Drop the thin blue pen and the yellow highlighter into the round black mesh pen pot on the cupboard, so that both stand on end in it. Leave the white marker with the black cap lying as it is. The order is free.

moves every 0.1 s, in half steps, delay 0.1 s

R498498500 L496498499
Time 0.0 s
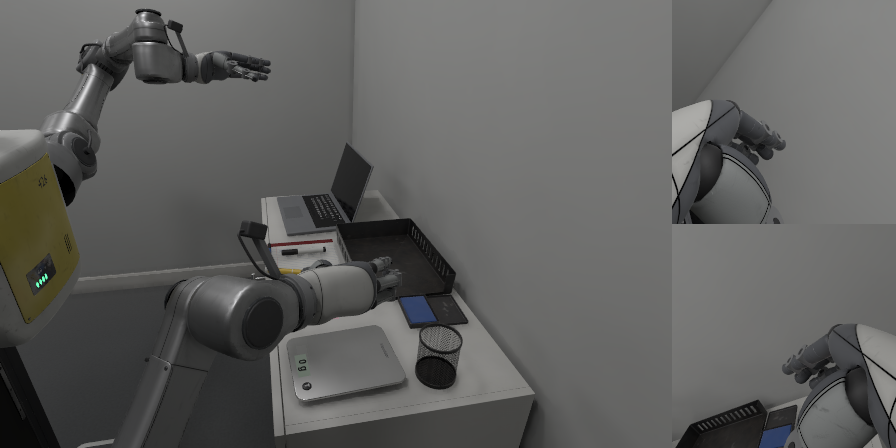C526 R505579381505540592600497496104t509490633i525612635m507613635r489613631e430622289 L457521510598520493492506401104t509510633i525388635m506387635r489387631e345522546

Li499500500m500502500
Li497500500m499521498r499511501
Li494500500m498547484r499545493
R498498498 Li493500500m500558458r500563468
Lm501542454r501554444
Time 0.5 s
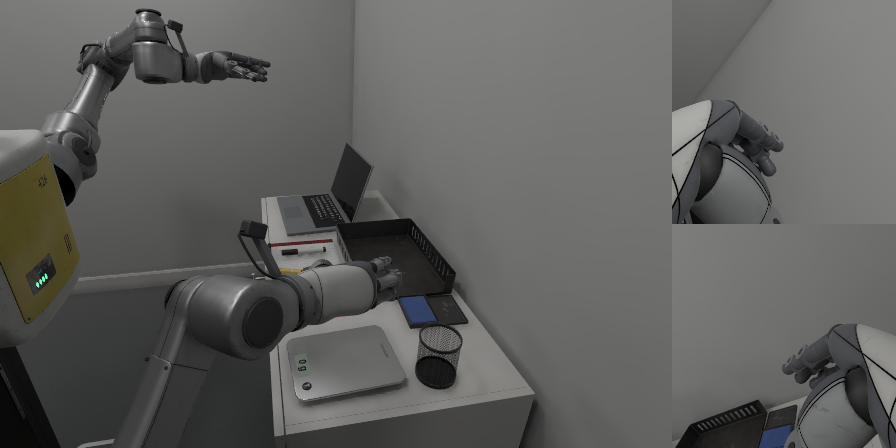C526 R505579381505540592600497496104t509490633i525612635m507613635r489613631e430622289 L457521510598520493492505401089t509510633i520388635m505423627r487417629e345522546

Li497500500m502518467r502525450
hold
Lm500501493r500500492
Lt500498501i500503501m500500495r500500497
L498516500501506506500t501494501i500507501
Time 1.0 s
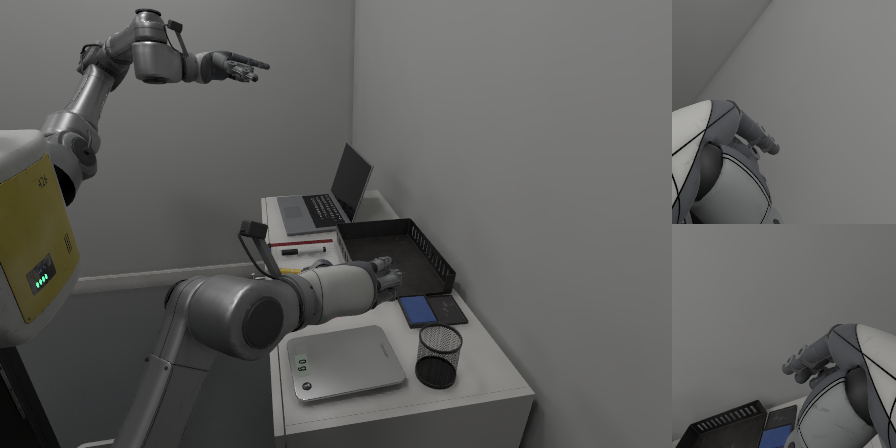C526 R505579381505540592600497496104t509490633i525612635m507613635r489613631e430621289 L457521510598520493492505400073t509510633i516388634m506453582r489457572e345522546

L497546506502516516500t501491501i500510501e536628547
L498568512501524524500t502490500i500510500e532662549
L498576518503526527500t501493500i500510500e513644528
R496498499 L496574512505526525500i500510497
L497572508505526525500t501498499i500511493
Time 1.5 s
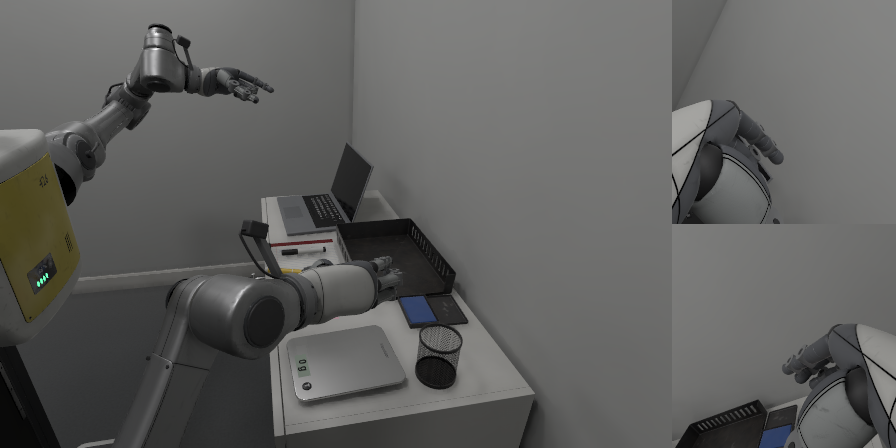C526 R505579381505540592600497496104t509490633i525612635m507613635r489613631e430621289 L457536512590537477474504404054t511498635i516403635m507453581r489457571e351550554

L497572506507526525500t501494499i500510490
L499572508509526525500t502491496i500509491
L501572508509526525500t502490493i500509495
L499574508511526524500t503490490i501510498
L499574508513526524500t502490492i501510500
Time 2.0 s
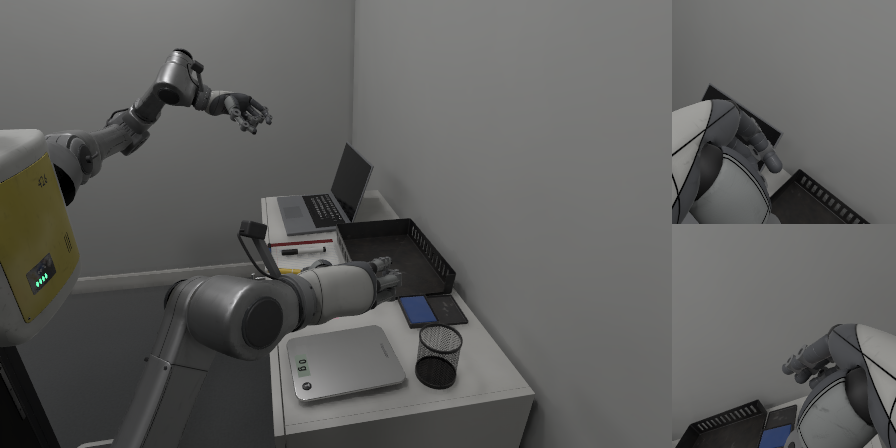C526 R505579381505540592600497496104t509490633i525612635m507613635r489613631e430621289 L456559513569560460449502414032t513485627i517422624m507453581r489457571e345572554

L499574508513526524500t502490495i501505500
L499574506513528522500t502492498i501505500
L499574506515528522500t501494500
L501574506517526522500t501495500
L501572506518526520500
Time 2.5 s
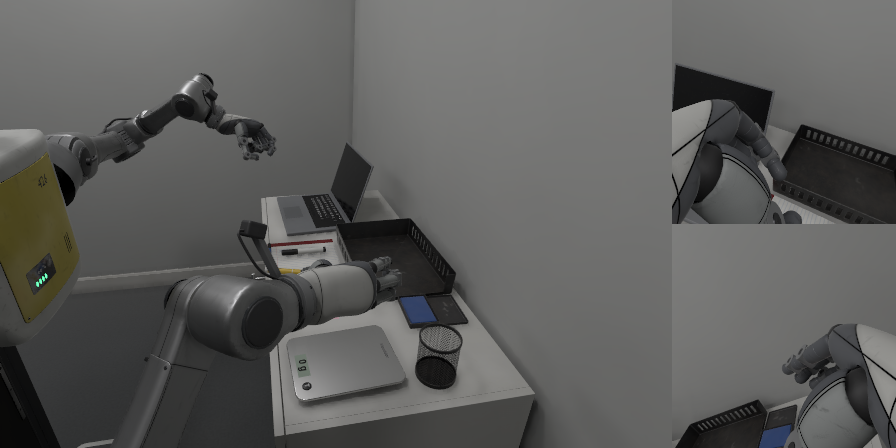C526 R505579381505540592600497496104t509490633i525612635m507613635r489613631e430621289 L455580516544578456429500429016t516474623i518430624m507453580r489457571e342575553

L499574504518528518500t501495500
L499574504520528519500t500498499i500503499m500500499
L499574504520526517500t500495499i500506498m500500497r500499498
L499574504522526515500t500499500i500501500m500499500r501500500
L499574504522526515500i499498501m500500501e518506502
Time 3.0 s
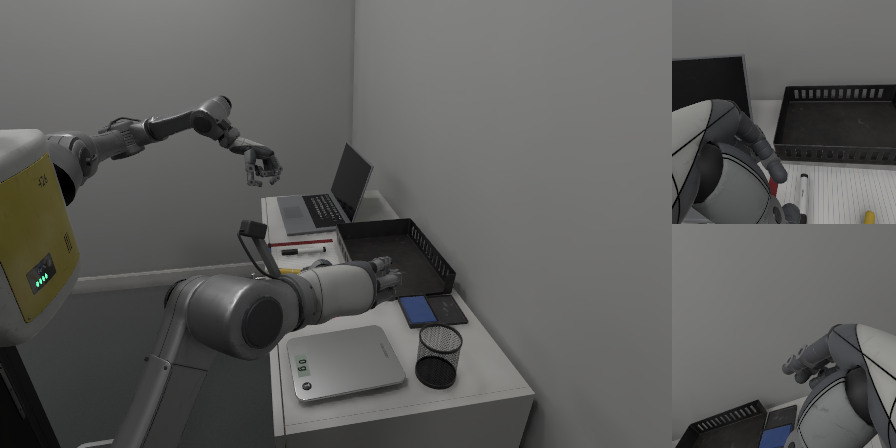C526 R505579381505540592600497496104t509490633i525612635m507613635r489613631e430621289 L455599517522590461415498447010t517469622i518433623m507453578r489456570e343574553

L500574502523528513500t500500501r500500501e522512501
L500574502523528513500e522514501
L498574500523528511500
L498574500525526509500
L498576500525526509500
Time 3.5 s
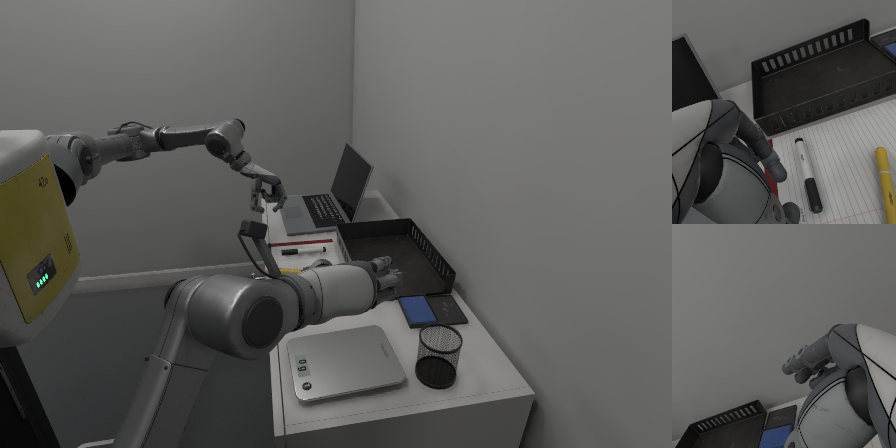C526 R505579381505540592600497496104t509490633i525612635m507613635r489613631e430622289 L454622519501598480404496472011t517468623i518430624m507453580r489456571e348578554

L500572498523524507500
L498568498518520504500
L498548498510512501500
L498520498
hold
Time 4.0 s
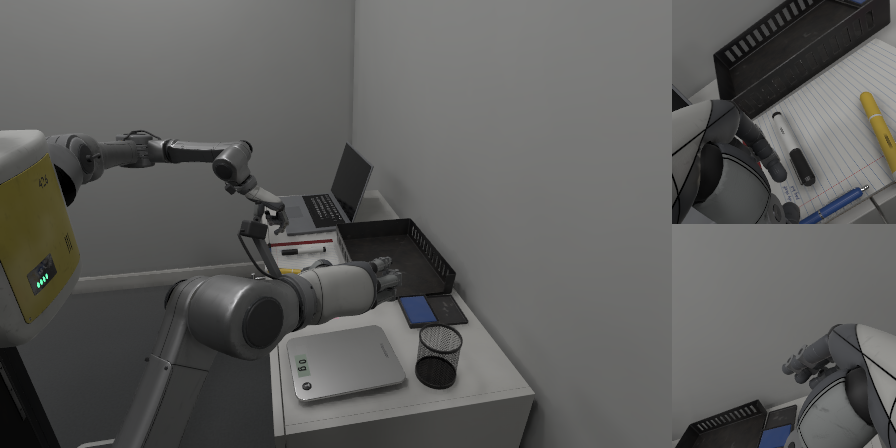C526 R505579381505540592600497496104t509490633i525612635m507613635r489613631e430622289 L454637519495600494401495485011t517468623i518430624m507453580r489456571e351582553

hold
hold
hold
L496496498
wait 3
L491528505e493520495
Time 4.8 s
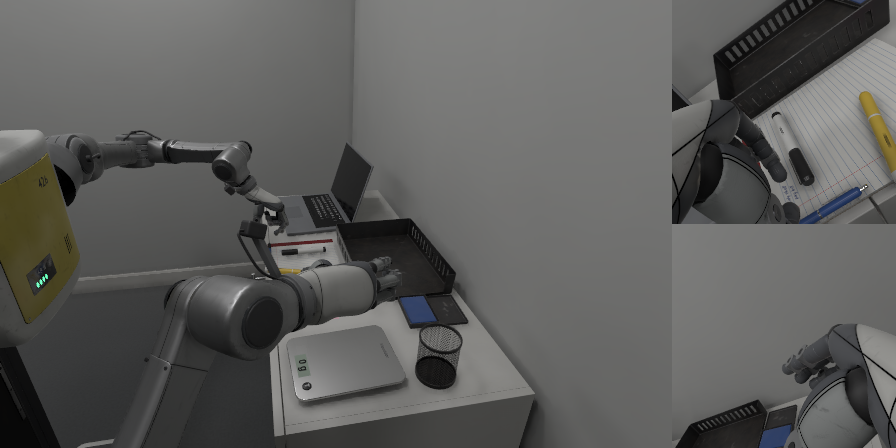C526 R505579381505540592600497496104t509490633i525612635m507613635r489613631e430622289 L454636519496600494401495485011t517468623i518430624m507453580r489456571e351582553

L484556512e485532490
L485564510e483534490
L489554507e491530491
L494542501502498500500
L498528500
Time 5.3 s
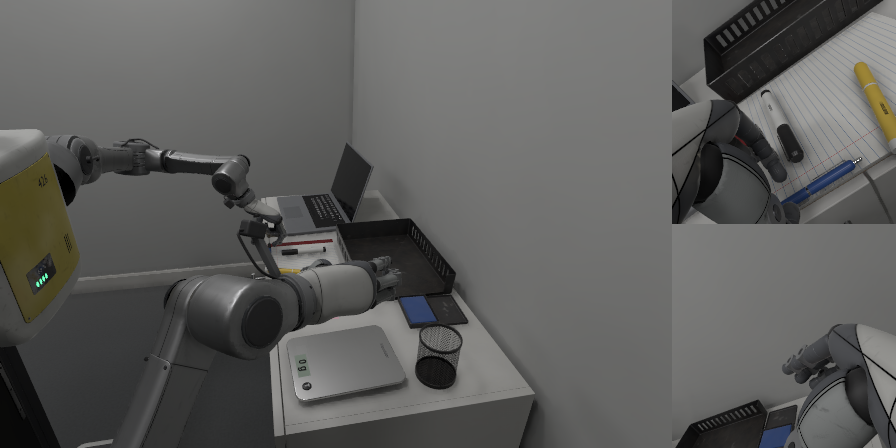C526 R505579381505540592600497496104t509490633i525612635m507613635r489613631e430622289 L452650521496600493401495485011t517468623i518430624m507453580r489456571e348590551

L498514498
hold
hold
hold
hold
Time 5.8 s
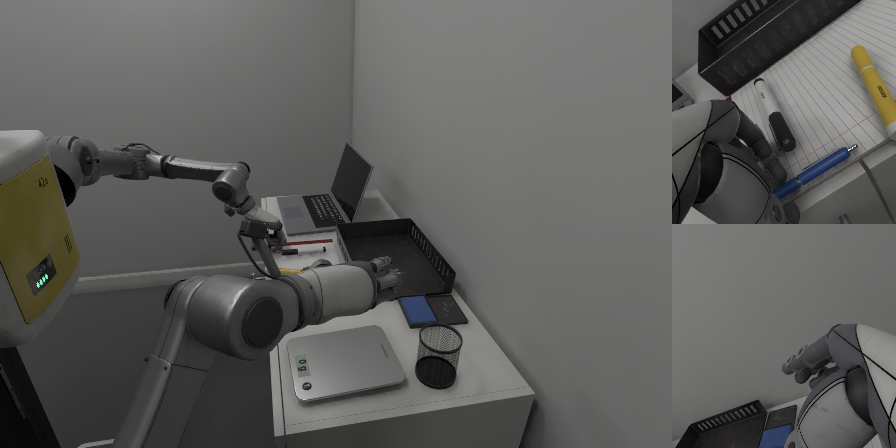C526 R505579381505540592600497496104t509490633i525612635m507613635r489613631e430622289 L452653521495600494401495484011t517468623i518430624m507453580r489456571e348591550

L500502498
L500506498
L498510500
L496514499i500499500
L498498498
Li499498502
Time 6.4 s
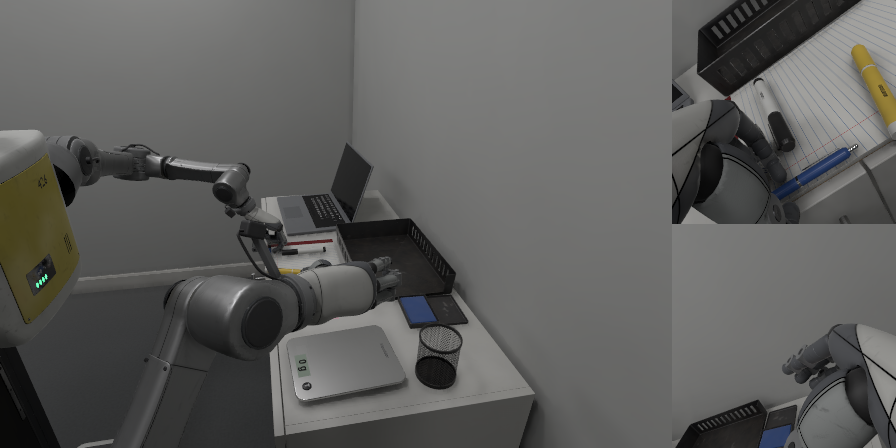C526 R505579381505540592600497496104t509490633i525612635m507613635r489613631e430622289 L452654521496600494401495484010t517468623i518432622m507453580r489456571e348592550

L498496500i499498502
hold
hold
hold
L498502498t500497499i500502500
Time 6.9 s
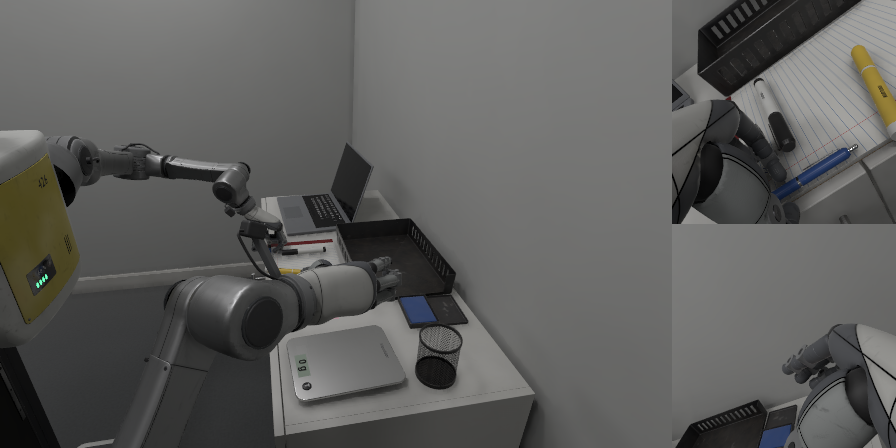C526 R505579381505540592600497496104t509490633i525612635m507613635r489613631e430622289 L452653521496600494401495484011t517468623i518430624m507453580r489456571e348591550

Lt501494500i501505500
hold
L496500499t501495500i501505500
L496490499t501494500i500504501
L498478498i500504501
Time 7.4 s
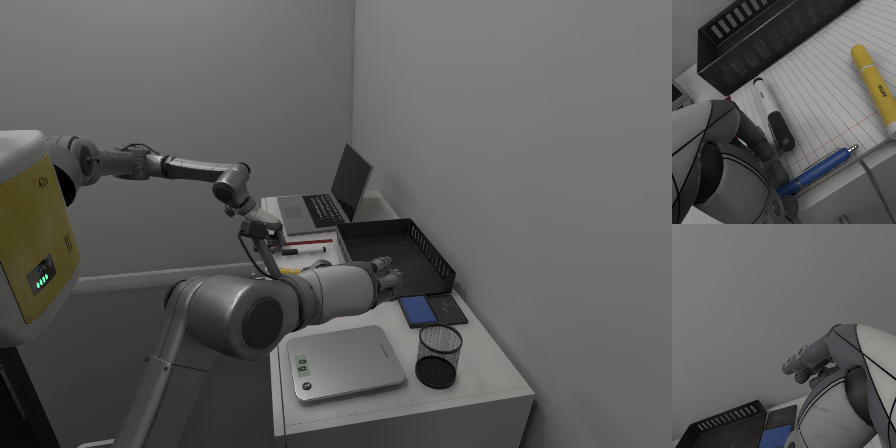C526 R505579381505540592600497496104t509490633i525612635m507613635r489613631e430622289 L452653521495600494401495484002t518462622i519436623m507453580r489456571e348591550

L500464498498500500500t501495500i500505500
L500456498496500499500t501495500i501506500
L501438496492498499500i501506499
L505420493486494498500t500498499i500502499e505472507
L514406482482492500500t500495498i500505497m500500498r500500498
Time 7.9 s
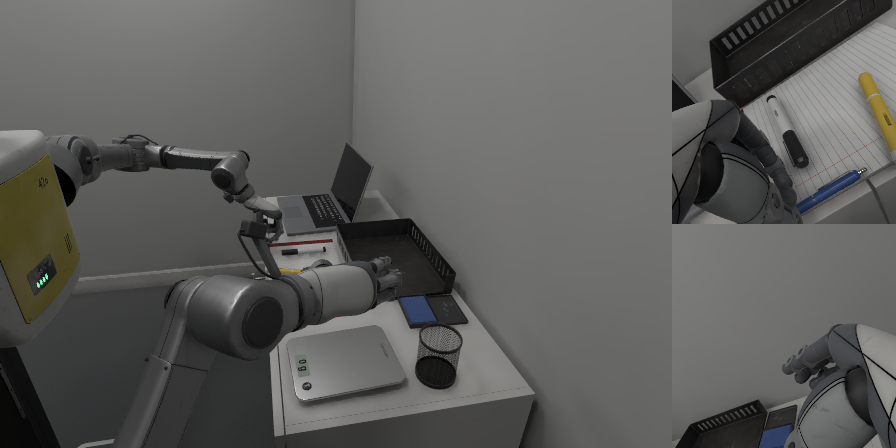C526 R505579381505540592600497496104t509490633i525612635m507613635r489613631e430622289 L453639521497599488402495483000t519455623i520442624m507453580r489456571e348583552

L526402471478492499500i500504498m500500497r500500497
L540410457476492497500m500500496r500500497
L550422444476492497500m500500497r500500497
L559438433478492497500t500497499m500500497r500499497
L564454426478492497500
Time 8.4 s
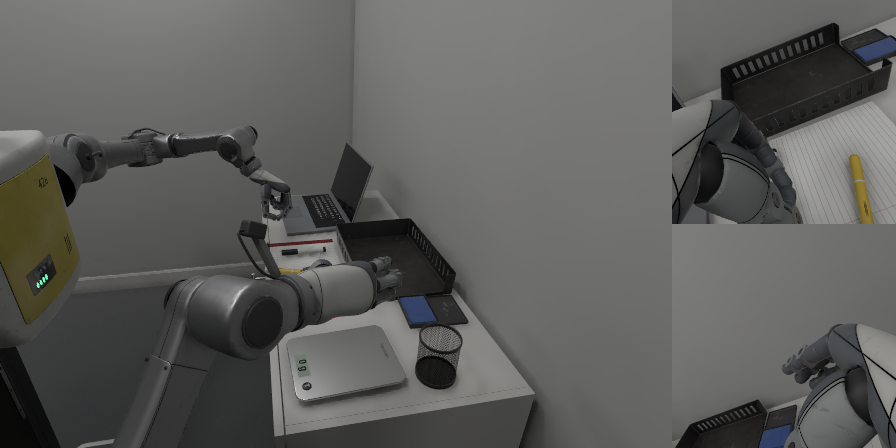C526 R505579381505540592600497496104t509490633i525612635m507613635r489613631e430622289 L464617508500595468403492477000t519454622i519442624m507453575r489456567e361583553

L569470420476492495500i501503498
L569480418476492495500e590552471
L569486416478490495500e589554465
L569490416478490495500t500498499
L569492416479490493500
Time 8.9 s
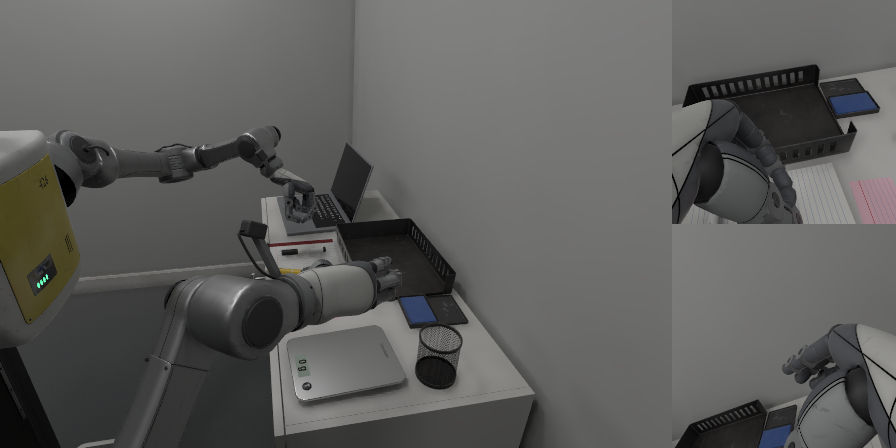C526 R505579381505540592600497496104t509490633i525612635m507613635r489613631e430622289 L483612486506586450405489471000t519454622i520442624m507453574r489455566e384594545

L571492416479490493500i500502499
L571492416479490493500
L571492416477490493500e572542443
L569492418477490491500e567542438
L569492418479488491500e565538436
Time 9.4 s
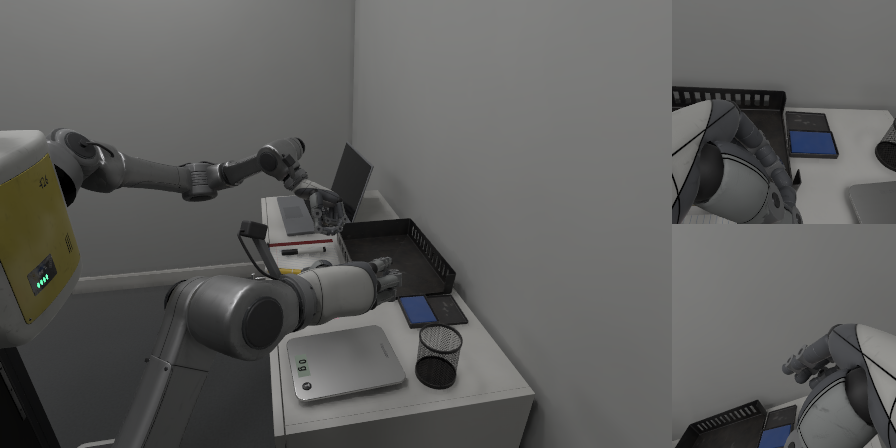C526 R505579381505540592600497496104t509490633i525612635m507613635r489613631e430622289 L503610463514574434407487466000t519455622i520442624m507453574r489455566e404604532

L569494418479488491500e563534434
L569494416479488491500e560532429
L571494416479488491500
L571494418479488491500
L569494418477488489500
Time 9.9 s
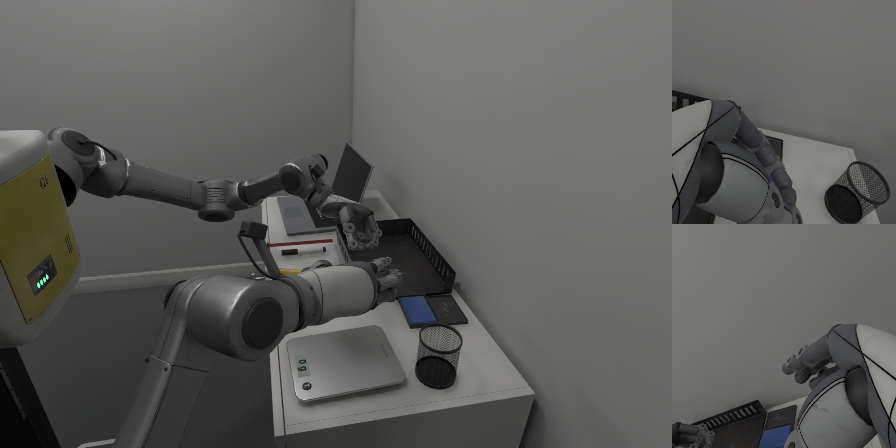C526 R505579381505540592600497496104t509490633i525612635m507613635r489613631e430622289 L522608441525559423410485460000t519455622i520442624m507453574r489455566e420610514

L569494418477488489500e545524415
L569496418479488491500e544520411
L569494418479488491500e542514411
L569496418479486489500e540510408
L571498418479486489500t500498499e536506406
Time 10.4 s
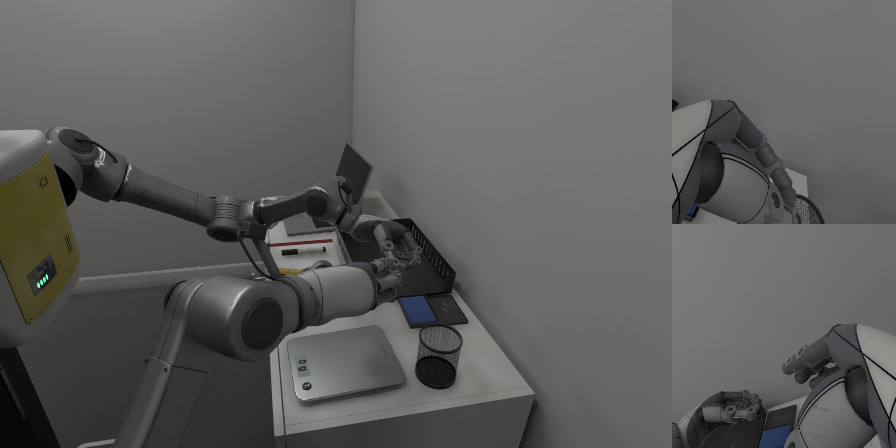C526 R505580380505540592600497496104t509490633i525612635m507613635r489613631e430622289 L540606420534543416412484455000t519455622i520442624m507453574r489455566e430613496

L569504418479486489500e534498406
L565508422479486489500e536480422
L550520438483488490500e531472450
L533528460489490493500e522476471
L514522482e512488483
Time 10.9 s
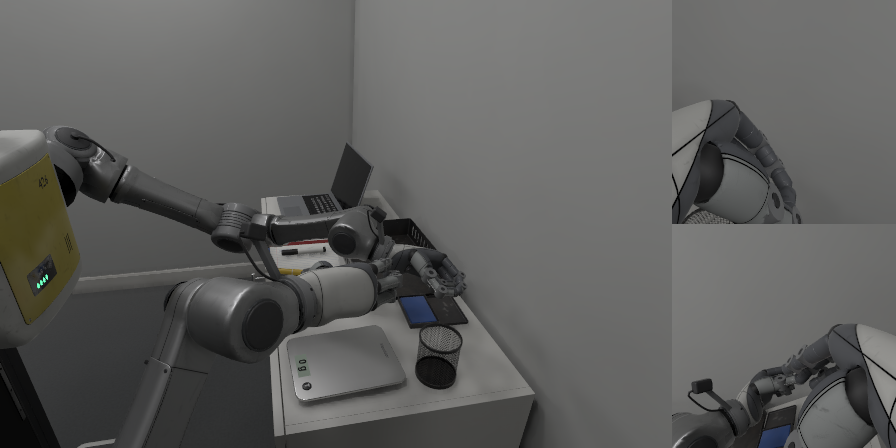C526 R505580380505540592600497496104t509490633i525612635m507613635r489613631e430622289 L557608400545526414415483450000t519455622i520442624m507453574r489455566e440610476

hold
hold
hold
L498500504
hold
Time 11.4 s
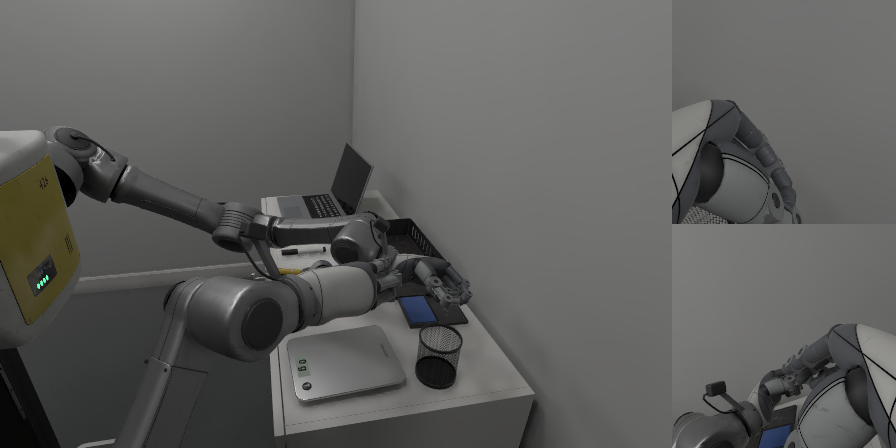C526 R505579380505540592600497496104t509490633i525612635m507613635r489613631e430622289 L558609398547524415416483449000t519455622i520442624m507453574r489455566e441609474

L498500504t500499499
L497500506
hold
L498498504
hold
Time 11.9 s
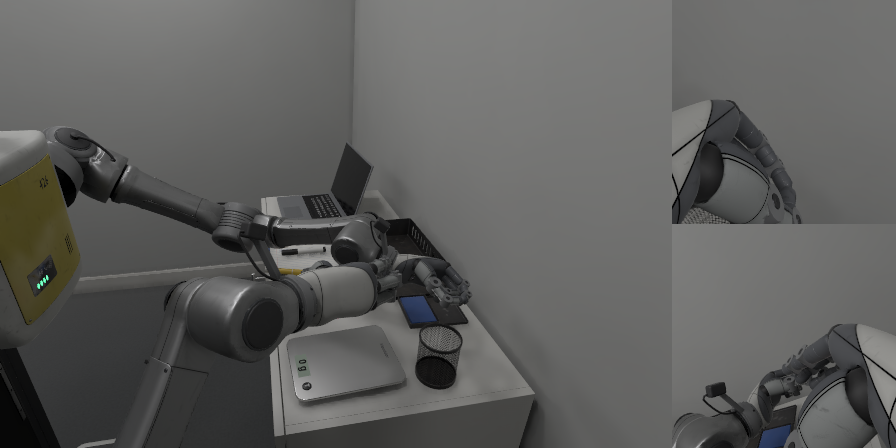C526 R505579380505540592600497496104t509490633i525612635m507613635r489613631e430622289 L558610399547524415416483449000t519455622i520442624m507453574r489455566e441609475

hold
L474500529506504503500i500501499
L450502558513508506500t500504500i500496500m500500502r500501502
L433504580519510509500t498511500i499490500r500501504
L427504583521512511500t498513500i499488500m500500502r500501505
L425506583523514511500m500500502
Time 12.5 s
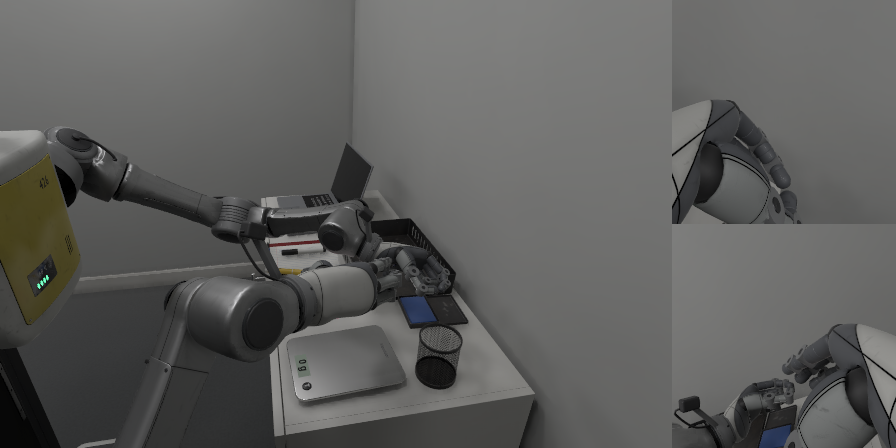C526 R505579381505540592600497496104t509490633i525612635m507613635r489613631e430622289 L546612413541537416414484451005t517464622i519433623m507453576r489456569e435609492

L426506585523514511500i499496500m500500504e462484592
L426506585523514511500
L426506585523514509500i500501500
L427506583523514509500t500499500
L424506585523514509500
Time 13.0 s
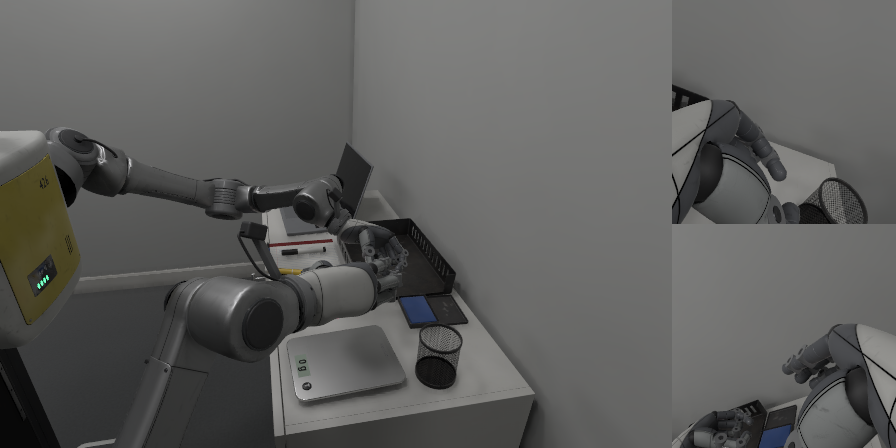C526 R505579380505540592600497496104t509490633i525612635m507613635r489613631e430622289 L529614433530555422411487456011t517469622i518430623m507453580r489456571e426606512

L425506583523514509500
L427506583525514509500e447468566
L427506583525514509500
L427506583523512509500i500501500
L425508583523512507500
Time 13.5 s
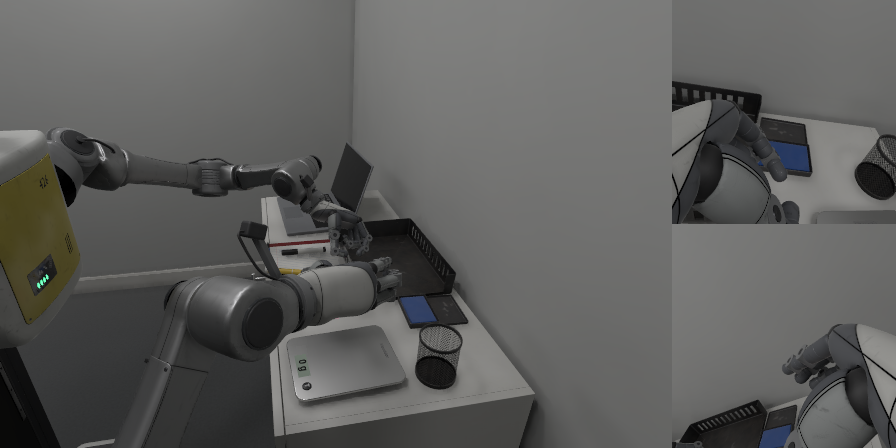C526 R505579381505540592600497496104t509490633i525612635m507613635r489613631e430622289 L510617455518572433408489463010t517468622i518430623m507453580r489456571e411597531

L425508583525512507500
L427506583525512507500
L427506583523512507500
L425508581523512507500
L425508581525512507500
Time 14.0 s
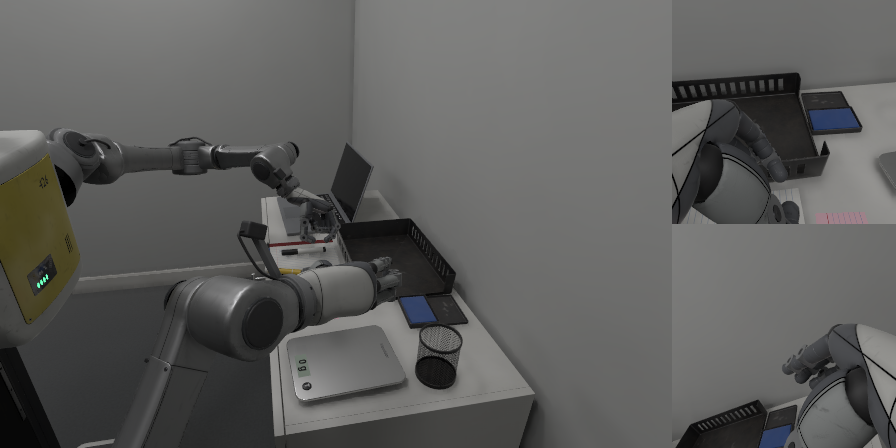C526 R505579381505540592600497496104t509490633i525612635m507613635r489613631e430622289 L490620478508585449405491470010t517468622i518431623m507453580r489456571e393586545

L427506581525510507500
L427508581526510505500
L427508581524510505500
L425512581524510505500
L425516579526510505500
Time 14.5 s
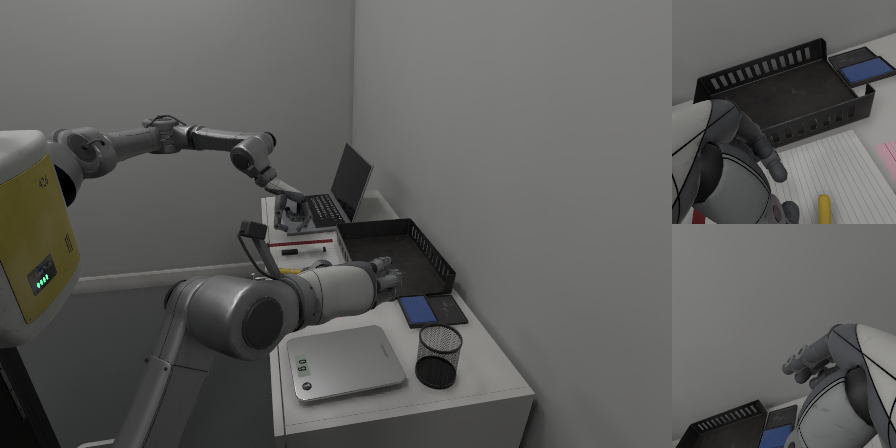C526 R505579381505540592600497496104t509490633i525612635m507613635r489613631e430622289 L471623500501595468403493476010t517468622i518431623m507453580r489456571e373571554

L427520577526510503500
L432530574524510503500
L437542568522508503500
L455554549518506502500
L474556527514504502500
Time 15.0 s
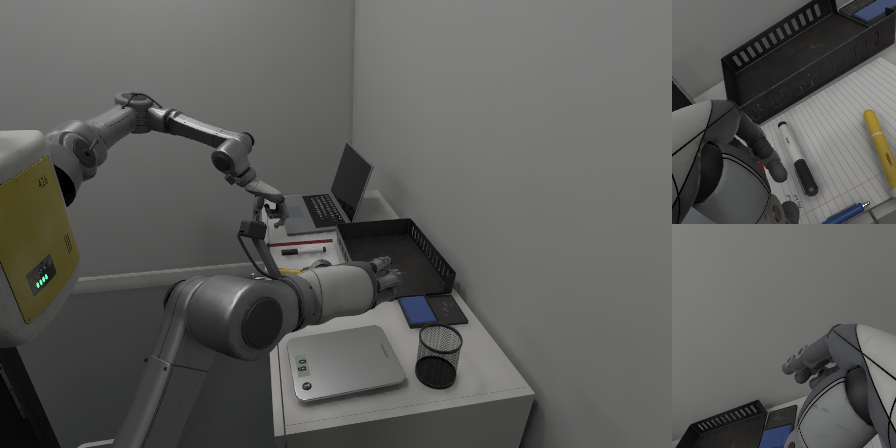C526 R505579381505540592600497496104t509490633i525612635m507613635r489613631e430622289 L454632520497599489402495483010t517468622i518431623m507453580r489456571e355555555

L489538509
hold
hold
hold
hold
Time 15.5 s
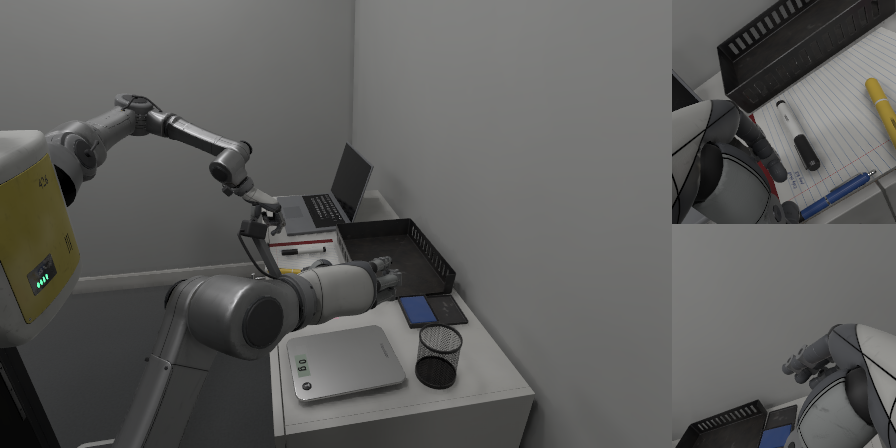C526 R505579381505540592600497496104t509490633i525612635m507613635r489613631e430622289 L452638523496600494401495484010t517468622i518431623m507453580r489456571e354556555

L498498500
L498512498t500498500i500502500
L499536496501500496500i500502499m500500499r500500499
L499552496501498494500t500500501i500501500m500500501r500500501
L498550498t500500501
L498538498t500498500i500503500m500500498r500500499
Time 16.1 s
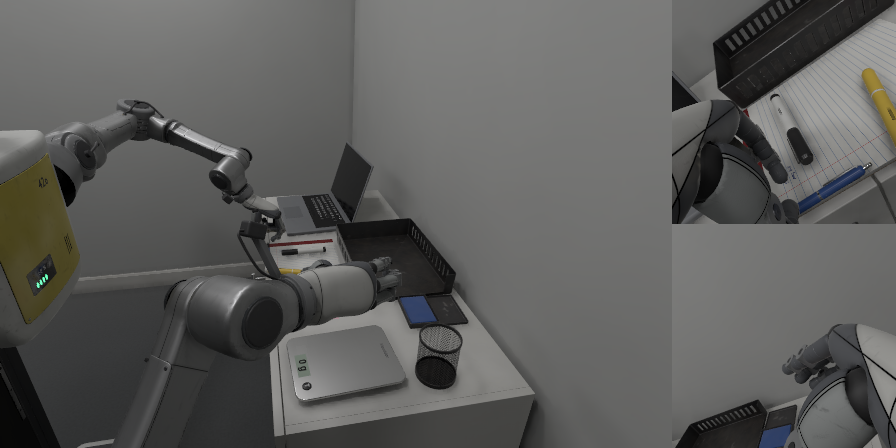C526 R505579381505540592600497496104t509490633i525612635m507613635r489613631e430622289 L452647522498600494401497483008t517467622i518432623m507453580r489457571e355563555

L496528498502500498500t500499500i500501500m500499500r500500499
L496520498r501500500
L498512498i500499501r500500501
L500504498m500500501
L504500499
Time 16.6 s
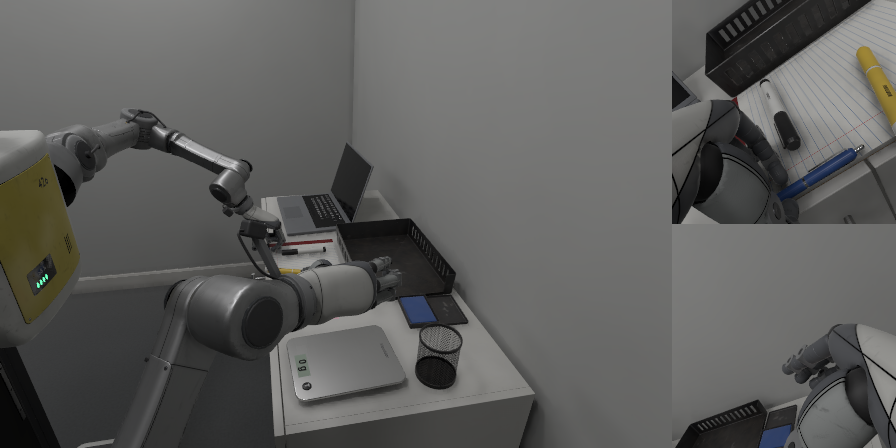C526 R505579381505540592600497496104t509490633i525612635m507613635r489613631e430622289 L452653522499600495401498483007t517466622i519433624m507453580r490457571e355567555

L506498501
L508498501
L508498501
L506498501
L504500499i499499500
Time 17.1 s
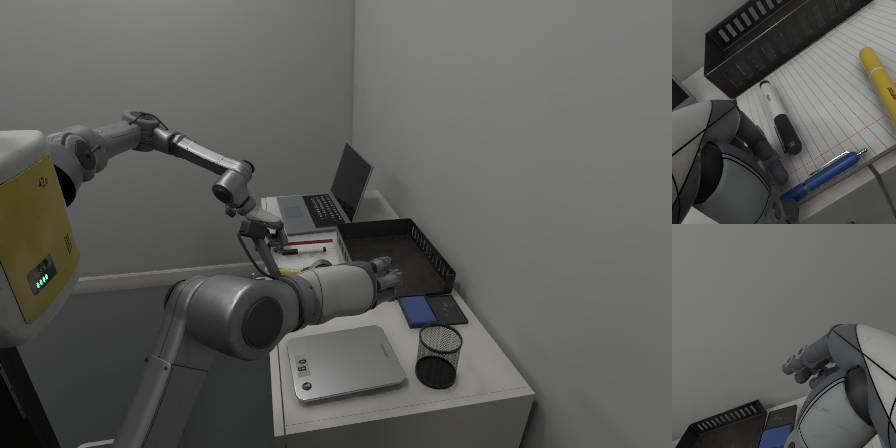C526 R505579381505540592600497496104t509490633i525612635m507613635r489613631e430622289 L454653523499600495401498483007t517466622i519433624m507453580r489456571e356568555

L502504498
Li499499500
hold
Li499498501
Li499497501
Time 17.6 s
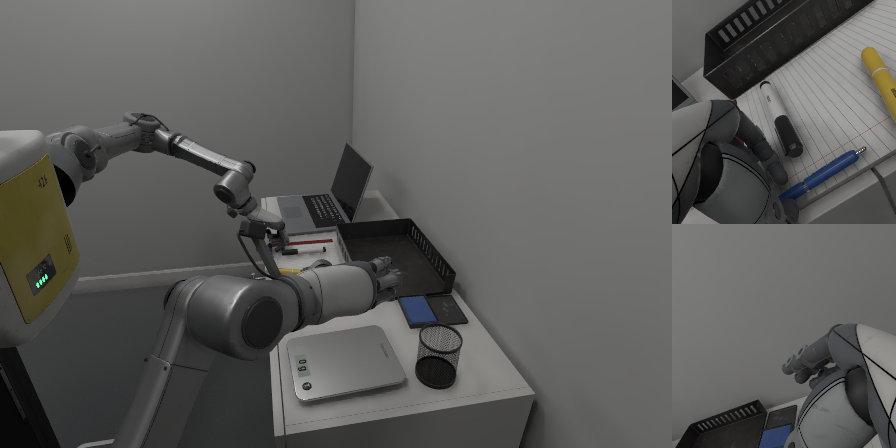C526 R505579381505540592600497496104t509490633i525612635m507613635r489613631e430622289 L454653523499600495401498483006t517466622i518434623m507453580r489456571e357569555

hold
L498502498t501497500i500501501
L498502498500500498500t501495500i500503501
L498502498501500496500
Lt501495500i500504501
Lt501495500
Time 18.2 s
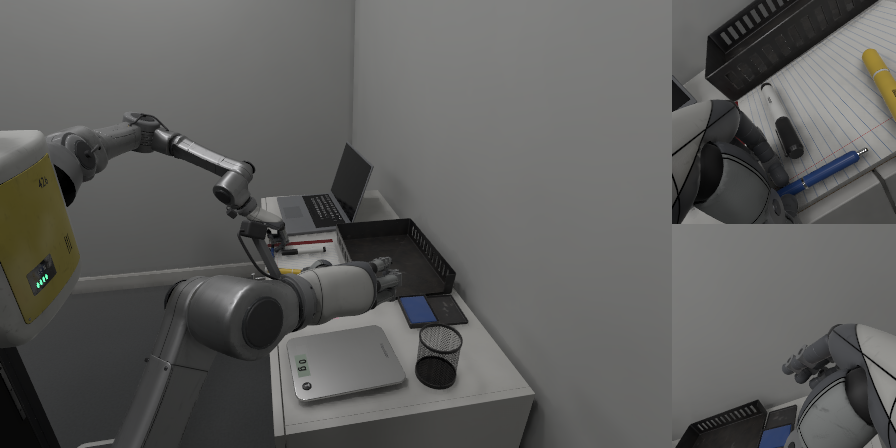C526 R505579381505540592600497496104t509490633i525612635m507613635r489613631e430622289 L455653523501600495401500483001t518461622i519436623m507453580r489456571e356569555

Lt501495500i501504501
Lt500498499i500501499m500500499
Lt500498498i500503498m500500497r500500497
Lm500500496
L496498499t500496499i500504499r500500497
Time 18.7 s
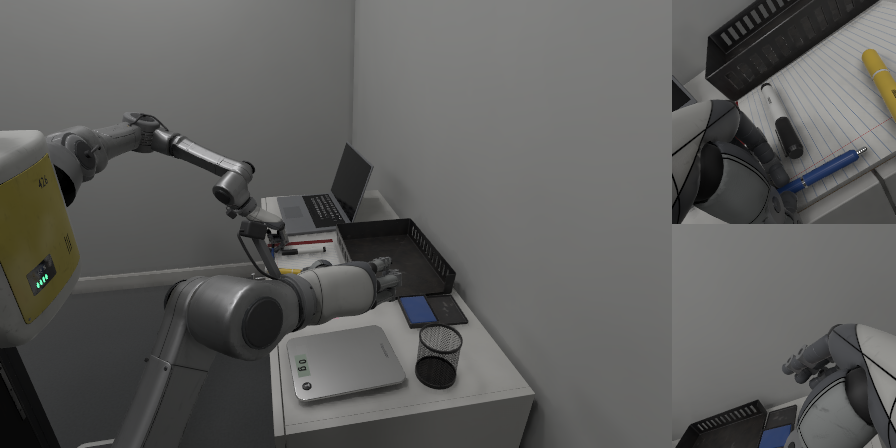C526 R505579381505540592600497496104t509490633i525612635m507613635r489613631e430622289 L455654523501600495401500483000t518459622i519438623m507453578r489456570e356569555

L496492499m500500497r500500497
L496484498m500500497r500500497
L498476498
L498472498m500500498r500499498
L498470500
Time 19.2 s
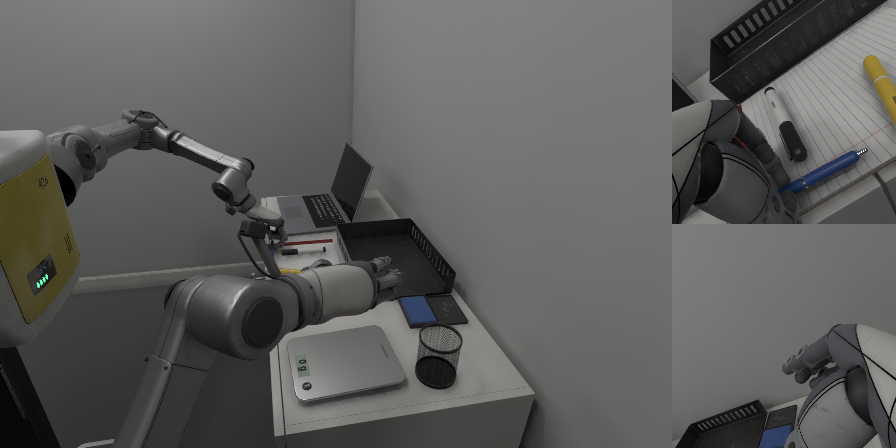C526 R505579381505540592600497496104t509490633i525612635m507613635r489613631e430622289 L454650523501600495401500483000t518459622i519438623m507453574r489456566e356567555

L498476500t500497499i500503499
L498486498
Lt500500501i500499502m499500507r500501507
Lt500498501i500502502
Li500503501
